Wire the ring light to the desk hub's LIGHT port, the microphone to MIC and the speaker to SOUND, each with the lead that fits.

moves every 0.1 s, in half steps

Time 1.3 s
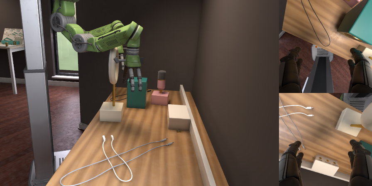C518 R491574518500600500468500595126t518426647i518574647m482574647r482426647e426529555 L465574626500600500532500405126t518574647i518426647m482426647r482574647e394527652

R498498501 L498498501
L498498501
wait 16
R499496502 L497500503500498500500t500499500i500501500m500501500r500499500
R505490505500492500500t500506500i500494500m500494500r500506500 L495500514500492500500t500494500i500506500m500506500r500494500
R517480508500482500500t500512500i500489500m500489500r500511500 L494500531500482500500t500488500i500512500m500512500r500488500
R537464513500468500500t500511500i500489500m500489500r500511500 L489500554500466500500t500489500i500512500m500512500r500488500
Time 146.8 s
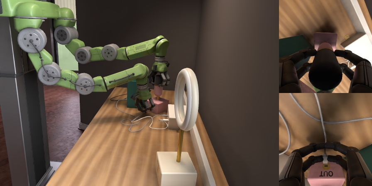C518 R512626561515598515429500571000t518494632i518504631m482511630r482487630e430578530 L531592580501600500571499429039t518528630i518472630m482475630r482524630e457546597

L496512501t500483492i500526487m500526486r500475487
Lt500481491i500529485m500528484r500473485
L498512501t500480490i500530483m500529483r500471483
hold
Lm500530483
R500500500
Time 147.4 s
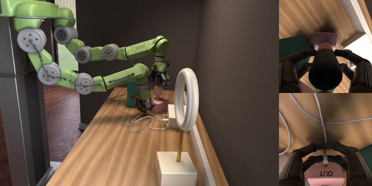C518 R512626561515598515429500571000t518494632i518504631m482511630r482487630e430578530 L531592580501600500570499429039t519527630i518472630m482475630r482524630e457546597

R503500503501500502500 L498514501
R506502509 L498516501
R509502512499500502500 L498520501
R512502513
R514502513 L498522501
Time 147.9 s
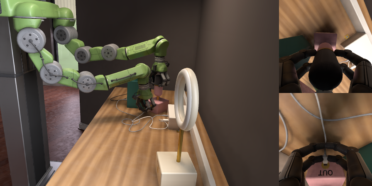C518 R514626563513598514429500571000t518494632i518504631m482511630r482487630e433576532 L531592580501600500570499429039t519527630i518472630m482475630r482524630e457546596

R511500512
R511498512
R514496515500498500500
R517496516
R517496516
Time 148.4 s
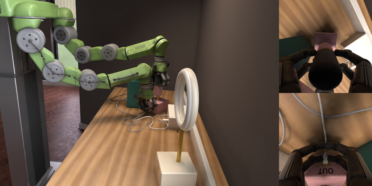C518 R516627565513598514429499570000t518494632i518504631m482510629r482487629e436574533 L531592580501600500570499429039t519527630i518472630m482475630r482524630e458546597

R517494516
R517494516m500474482r500526482
R514492515i500471474
R512492513m500475482
hold
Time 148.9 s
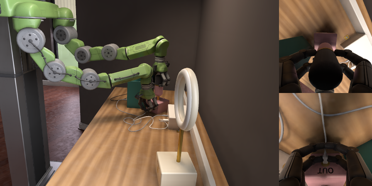C518 R517627566513598514429499570000t518494632i518504631m482510628r482488628e437573534 L532592580502600500570499429039t519527630i518472630m482475630r482524630e458546597

hold
R509494510
R506494507
R503496503
R500498500
R500500500
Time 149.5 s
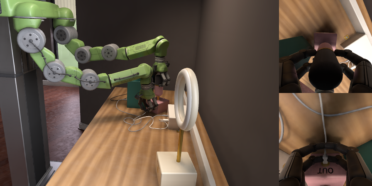C518 R517627566513598514429499570000t518494632i518504631m482510628r482488629e436574533 L532592580502600500570499429039t519527630i518472630m482475630r482524630e458546597

R500500500
R500500500
R500500500
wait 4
R501502498
hold
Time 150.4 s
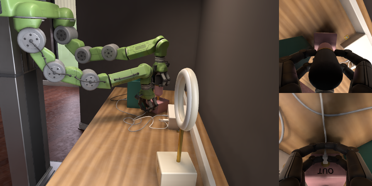C518 R517627566513598514429499570000t518494632i518504631m482510628r482488629e436574533 L532592580502600500570499429039t519527630i518472630m482475630r482524630e457546597

hold
Rt500520483i500472475m500475483
Rt500512488i500481483m500482489r500519488
Rt500497497i500500494m500498498r500504497
Rt501487500i500515499m500509502r500492502
Rt501484501i500518500m500511502r500490502
Rm500511503r500489503
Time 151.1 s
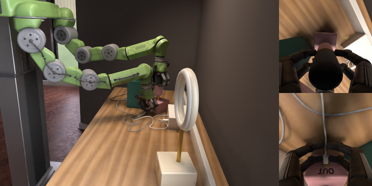C518 R517627565513598514429500570014t519484631i518514629m482516629r482483630e436574533 L532592580502600500570499429039t519527630i518472630m482475630r482524630e457546597

R500500500t500495499i500508501m500506501r500495501
Rt500500499m500501500
Rr500501500
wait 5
R500498500
R499492498
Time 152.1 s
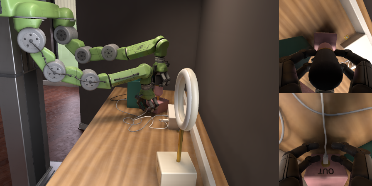C518 R517627566513598514429499570027t519479631i518521630m482521630r482479631e436573533 L532592580502600500570499429039t519527630i518472630m482475630r482524630e457546597

R497482495
R488468487
R480454480
R469450469e481512484 Le500510500
R459450455 L493520498
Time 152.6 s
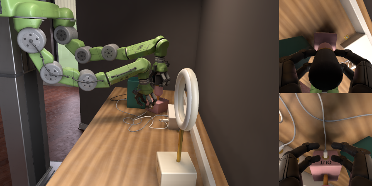C518 R513617561514598514429500570027t519479631i518522630m482521630r482479631e433575531 L532592580502600500570499429039t519527630i518472630m482475630r482524630e457546597

R455458437501500504500i500499500 L493514498
R454466421502498506500 L493508498
R454474404504494507500 L496492499
R457478391504494509500 L498476499
R457480385505494511500 L509464504500500500500
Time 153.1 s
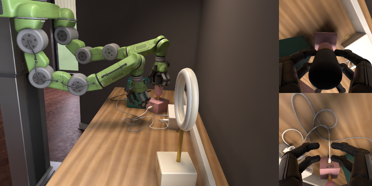C518 R502609542511598517427496568026t519479631i518521630m482521630r482479631e424576520 L532592580500600500570500429039t519527630i518472630m482476631r482524630e458545597

R455480384505492511500 L523454510
R455480384505492511500 L535458524499504498500
R455482384505492511500 L541464537499510498500
R456482386504492509500 L542474549499516498500
R457482385504494509500 L538482558499524498500
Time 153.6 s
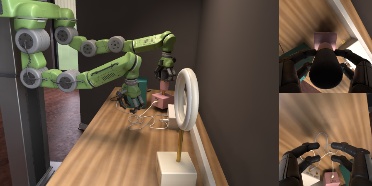C518 R490604508500597523423485562026t519479631i518521630m482521630r482479631e417567507 L542585587499600500565500424039t519527631i518472631m482476631r482524631e466532600

R457482385504494509500e501466473 L525488564501534498500e523474531
R456480386504492509500 L512486563501540496500
R456480387504492509500 L502490562499546496500
R459482397504494509500e507468473 L493494560499550498500e500512531
R470488423503496505500 L489500546501542498500
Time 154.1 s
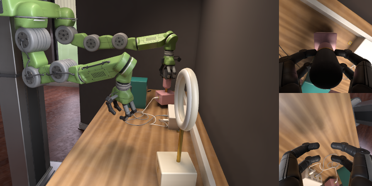C518 R479599478492596528421477556026t519479631i518521630m482521630r482479631e416553495 L547586604500600500531500405039t519527631i518472630m482476631r482524631e469530608

R479490452503496505500 L490508534501530498500
R488496476 L491514519500518500500
R494498493498500501500 L492514508
R496498499 L492512502
L492508500
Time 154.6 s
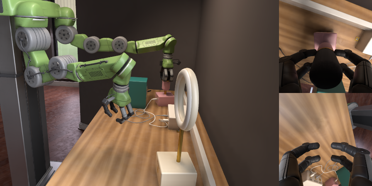C518 R477598472489595529421474555026t519479631i518521630m482521630r482479631e417549491 L546592609500600500516500401039t519527631i518472630m482476631r482524631e468535611

L491504498m500529481r500472481
L493506498
hold
L493506498
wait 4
R498498501
hold
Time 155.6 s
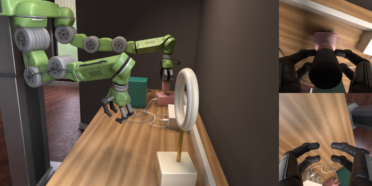C518 R477598472489595529420474555026t519479631i518521630m482521630r482479631e417549491 L546592609501600500516500401039t519527631i518472630m482476631r482524630e469535611

hold
hold
L496490501500500500500
hold
R496498501
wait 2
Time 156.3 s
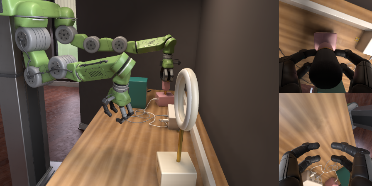C518 R477598472489595529421474555026t519479631i518521630m482521630r482479631e416549491 L547592609500600499516499401039t519527631i518472631m482476631r482524631e469535611

hold
hold
L494490500
hold
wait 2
R496496501491500496500 L492506500t499485493i500522489m500522487r500479488
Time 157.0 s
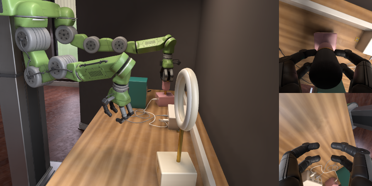C518 R477598472489595529421474555026t519479631i518521630m482521630r482479631e416549491 L547592609500600499516499401039t519527631i518472631m482476631r482524631e469535611

R496496501481500492500 L491512498t500496498i500507497m500507497r500493497
R496498501473500491500 L491512498t500501500i500500501m500500501r500500501
R501498502468500490500 Lt500502500i500499500m500499500r500501500
R501496502470500489500 Lt500502500i500499500m500498500r500502500
R500496500477500492500 Lt500503500i500498500m500498500r500503500
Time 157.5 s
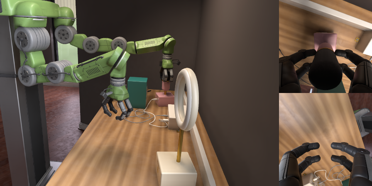C518 R477597471498600505419495559026t519479631i518521630m482521630r482479631e411557499 L546592609501600500516499401043t519529631i518470631m482474631r482525631e468536611

R498498501 L493506498501500502500t500506502i500494504m500492501r500508501
R498498501496500499500 L494500500t500509507i500488512m500485509r500515509
L494496500t500511512i500485516m500488511r500511511
L492494500t499506511i500492510m500490511r500510511
L494480502t499502506i500500502m500497505
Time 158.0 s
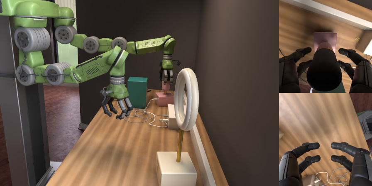C518 R477597471500600500419500559026t519479631i518521630m482521630r482479631e409559500 L546592609500600500516500401071t519541642i518454646m482459642r482540641e468536611

L496464501t499501502
L494446502t500500499
L492434502t500500499
L492428510500492500500t500501500
L487430522500482500500t500498497i500503496m500503496r500497496
